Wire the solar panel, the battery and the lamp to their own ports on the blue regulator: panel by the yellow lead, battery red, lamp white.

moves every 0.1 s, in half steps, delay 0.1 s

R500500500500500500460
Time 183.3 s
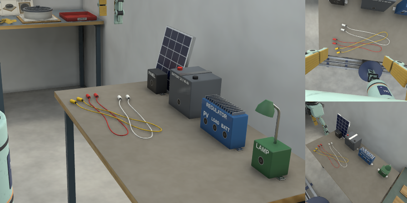C521 R460594716500600500541500409176e404455628

R494514505500490500460
R485538511500474500460
R477556518500464500500
R476560520500460500460
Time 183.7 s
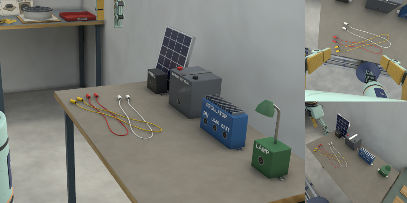C521 R458599718500600500552500415156e404456629

R476556520500460500460
R477558518500460500460
R477558518503460499460
R476556517503460499460
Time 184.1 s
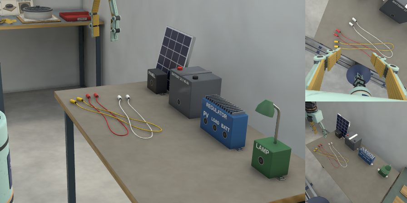C521 R453613722500600499577499436091e405461639

R475556519502460501460
R476558520502460501460
R477558518502462501465
R476558517502462501500
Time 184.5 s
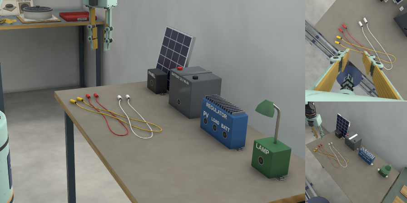C521 R448625726500600499592500461034e406465646

R476558520503460499500
R477558518503460499500
R477556518500460500500
R476558520500460500500
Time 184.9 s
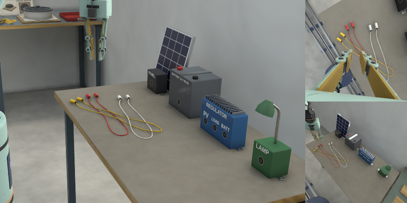C521 R443637730500600499599500490028e406471654

R475556522502460501500
R475556519503460499500
R476556520503460499500
R474556521502460501500
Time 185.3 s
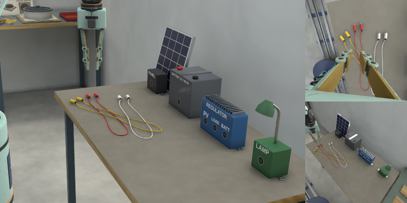C521 R438649734500600499598500519028e406477663

R474554521502460501500
R474556521502460501500
R472554522503462499500
R472554522502462501500
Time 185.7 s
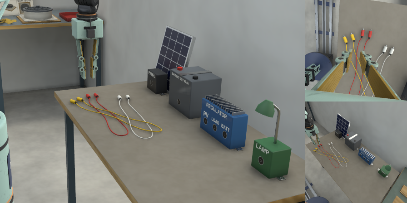C521 R432661739500600499589500547028e406483672

R471554524502460501500
R471554524502460501500
R472552522503466499500
R475548519503474499500
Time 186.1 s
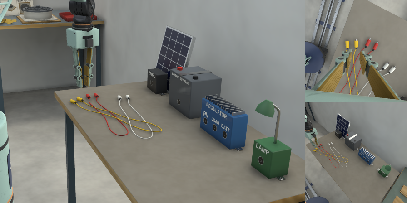C521 R427672744500600499572501569028e404491680

R481534514503484499500
R490516508
R499502502502498501500
R501498498
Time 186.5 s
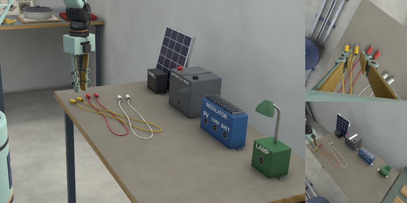C521 R424677745500600500567500574028e403494683

hold
hold
R502510501
R501528503500498500500
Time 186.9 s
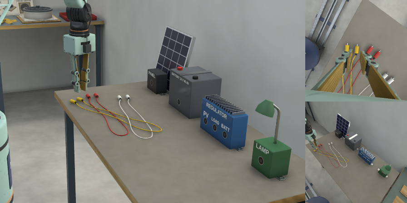C521 R424677745500600500567500574028e404494683

R498542503500496500500
R499546502500496500500
R500540500500496500500
R500530500
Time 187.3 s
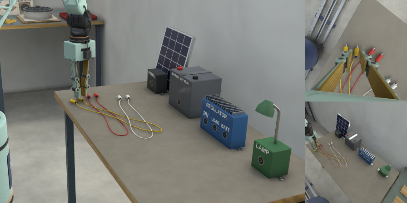C521 R424686746500600500565501576028e405500688

R498518499
R500508500
hold
R500500500500500500472
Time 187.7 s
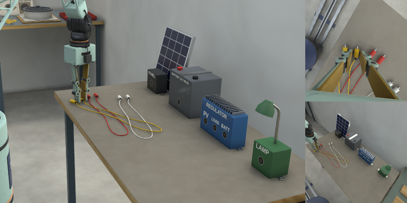C521 R424689746500600500564500577028e405502689

hold
hold
hold
hold
hold
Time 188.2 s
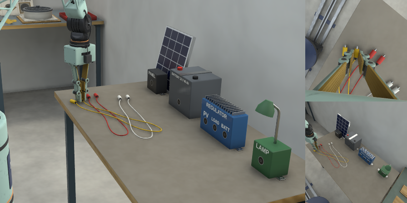C521 R424689746500600500564500577015e405502689

hold
hold
R505472496
R514448490500502500500
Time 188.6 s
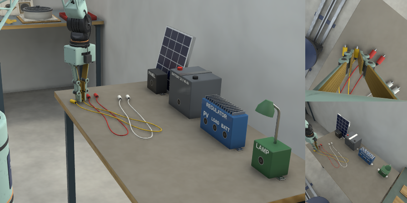C521 R424687746500600500564500577014e405501688

R533440477500514500500
R554456464500528500500
R569474453499536502500
R577484449497538501500
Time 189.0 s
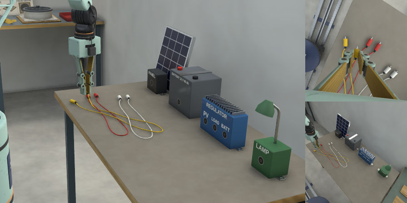C521 R434677739499600501576500565014e411493679

R580494448498538499500
R578496447497538498500
R579496445499538497500
R578496447498538499500
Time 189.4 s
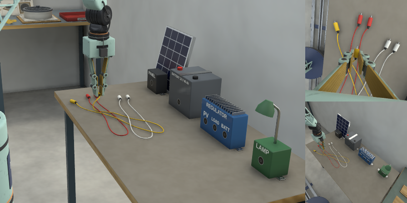C521 R450676728499600501591500541014e422491672

R578496447498538499500
R578496447497538498500
R578496447497538498500
R578494447498538496500
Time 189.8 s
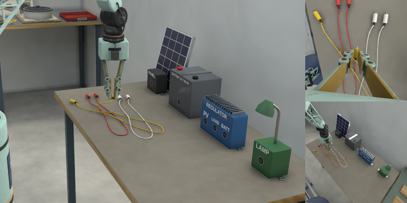C521 R467675717499600501599501515014e432490665

R580496448499538497500
R578496447498538499500
R579496445498538499500
R578496447497538498500
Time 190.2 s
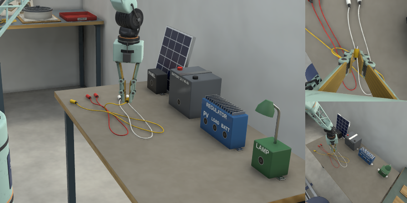C521 R483674706498600501599502487014e443490657

R578496447498538496500
R580496448498538496500
R579496445499538497500
R578496447498538499500
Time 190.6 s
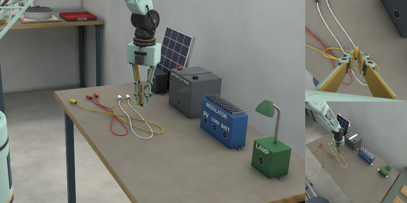C521 R500673695499600501592501460014e452491649

R578496447498538499500
R580496448498538499500
R578498447498538496500
R578498447498538496500
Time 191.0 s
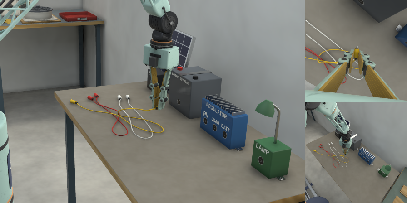C521 R516672684499600501577502436014e461493641

R576500446498538496500
R578506444499538497500
R575514445499538497500
R572522445499536497500
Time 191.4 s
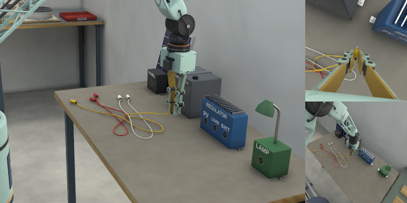C521 R532673672499600501556501417014e470497633

R568532455498530499500
R566532468499522497500
R557522488
R545508505
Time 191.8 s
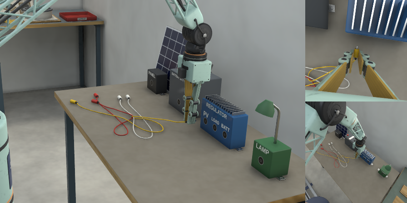C521 R546679665498600501542501409014e480504629

R525500510498500496500
hold
hold
hold
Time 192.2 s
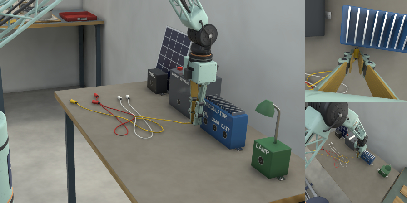C521 R549679666500600500541500409014e481506630

R500500500
R503500499
R509500504
R515500506
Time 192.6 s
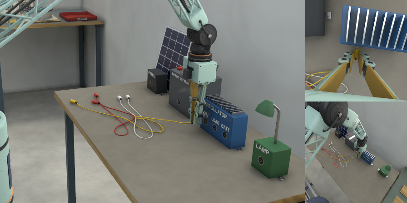C521 R550679667500600500542500409014e481506630

R517500507
R515500506
R514500507
R513500506
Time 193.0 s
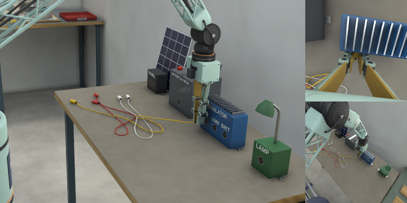C521 R553679668500600500542500409014e482508630

R513500506
R514500507
R519500508
R519500508
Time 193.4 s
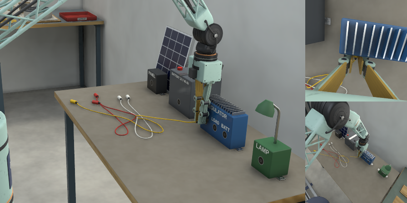C521 R554679669499600499541500409014e483510631

R514500507
hold
hold
R506500502
R498500499
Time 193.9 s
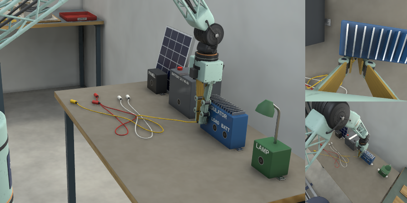C521 R554679669499600499541500409014e483510631

R497500498
hold
hold
hold
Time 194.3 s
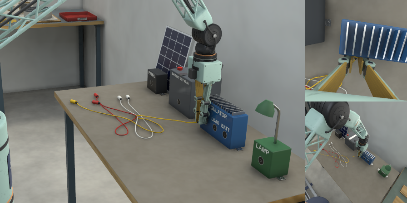C521 R554679669500600500542500409014e483509630

hold
R500500500
R500500500500500500500
hold
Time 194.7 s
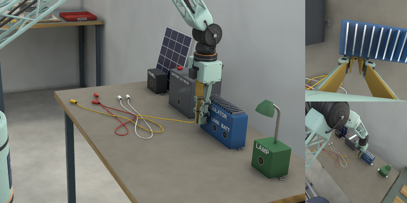C521 R554679669500600500542500409014e483509630

hold
R500500500500500500513
hold
hold
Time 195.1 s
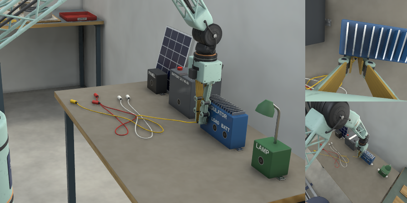C521 R554679669500600500542500409015e483509630

hold
hold
hold
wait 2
R491474496
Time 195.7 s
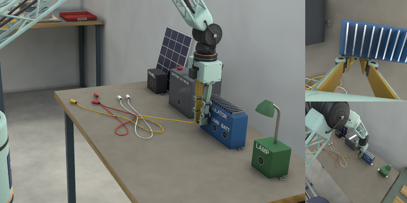C521 R554679669500600500542500409028e483509630

R480450491
R460442484500496500500
R444460483499490502500
R426478495499478502500
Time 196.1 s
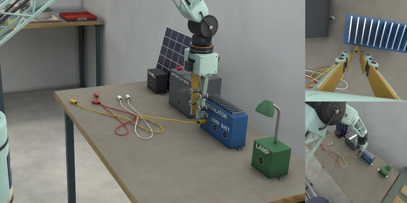C521 R547670666501600500545500410028e476499627

R415486514499468502500
R411496533499462502500
R412500546498462503500
R413502549498462503500
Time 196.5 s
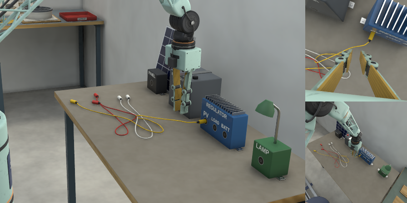C521 R529668672502600500565499424028e466491632

R414502550498460503500
R414502550501460503500
R416502551501460503500
R414504550501462503500
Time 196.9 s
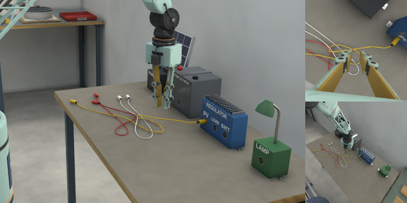C521 R511669682502600500584499446028e456488640

R416502551501462503500
R416500551501462503500
R417500550501462503500
R417502550501462503500
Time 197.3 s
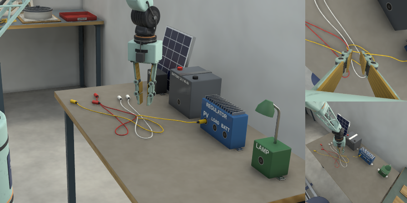C521 R494669692502600500596498471028e446486648

R416504551501460506500
R416504551501460506500
R416502551501462503500
R414500550501462503500
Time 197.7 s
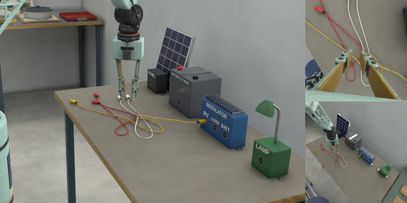C521 R476670703501600499600499500028e436485655

R414502550501462503500
R417504550502462504500
R416502551502462504500
R416500551501462503500
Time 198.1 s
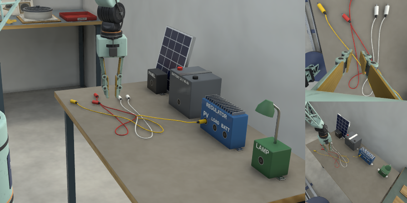C521 R458670713501600499596499527028e425484663

R416502551501460503500
R416504551502460501500
R419508551503462502500
R417512550502462504500
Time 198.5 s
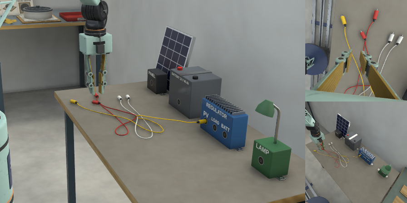C521 R441671724502600499584499554028e413485670

R420520549501462503500
R421526547501462503500
R426530544502464504500
R439530536502474504500
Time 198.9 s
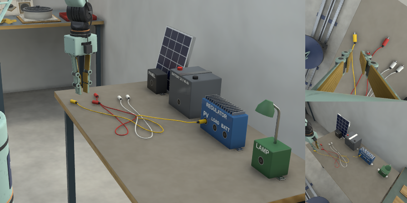C521 R424676734501600499567500575028e404489678

R453526529503484502500
R474514516
R492504504
R500500500501500503500
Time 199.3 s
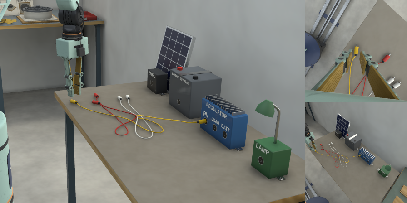C521 R418679738501600500561500579028e400492682

hold
hold
R501522498502498501500
R500542500500496500500
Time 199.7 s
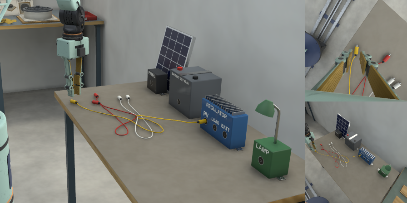C521 R418680738500600500560500580028e401493683

R500550500
R499536502
R500518500
R500506500
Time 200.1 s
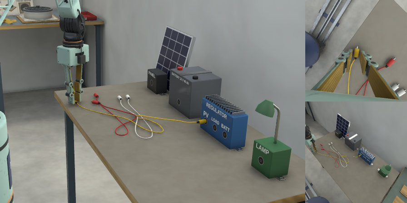C521 R418689738500600499559501580028e402499688

hold
R500498500503500499472
R500500500
R500500500500500500500
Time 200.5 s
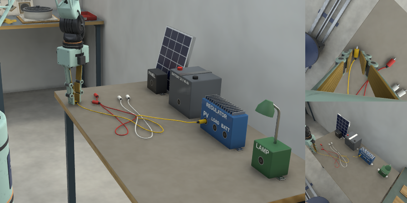C521 R418688737500600500559500580016e402498687

hold
hold
hold
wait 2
R506474502
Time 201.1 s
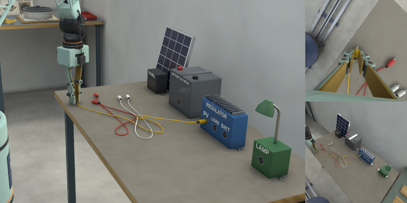C521 R418688738500600500559500580015e402498687

R511450505500502500500
R521446512500514500500
R532464520500528500500
R543478525499536502500
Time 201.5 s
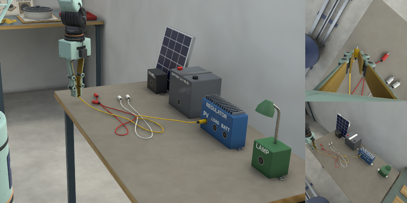C521 R422679740500600500567500574015e403493682

R548484526499540502500
R547492527500540500500
R547496527501540498500
R548496526502540497500
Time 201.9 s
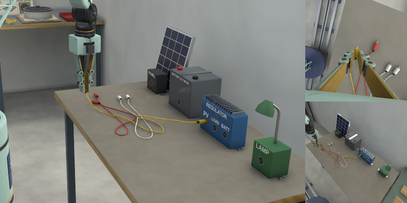C521 R432676746499600499586501552015e408495683

R548498526501538498500
R547498527501538498500
R548498529501540498500
R547498527501540498500
